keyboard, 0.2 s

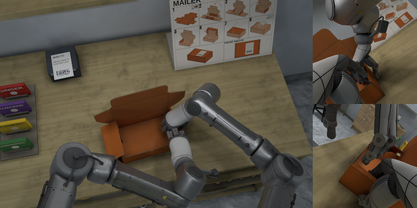R 68 1279 459, 0 100 0, -95 0 -32, 3, tips 17 42 132, 25 62 134, 7 62 133, -10 62 129. L 79 1205 365, -5 98 22, 20 22 -95, 72, tips 11 -7 134, 25 -95 135, 6 -95 135, -11 -95 132. Base. Camera 1298, 0 91 41, 100 0 0

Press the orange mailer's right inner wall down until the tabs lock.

R> x3 L> f1
